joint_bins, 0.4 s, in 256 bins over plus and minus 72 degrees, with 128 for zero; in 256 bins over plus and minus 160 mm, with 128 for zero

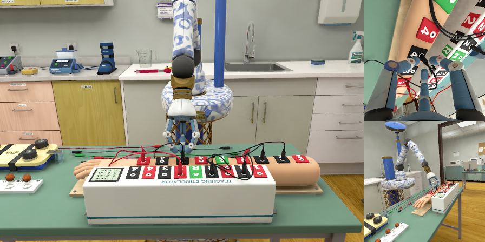R joints 5 32 2 115 -6 6 5, 593 -35 932, 46 -3 -89, 89 -5 46, 25, tips 0 -20 147, 18 11 147, -18 10 147. Torso joints 581. Base. Camera 1356 -24 1297, -94 -1 -34, -1 100 -2

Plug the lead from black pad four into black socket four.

147 118 144 125 129 149 114 42 128 128 128 127 127 128 128 128 128 128 128 128 128
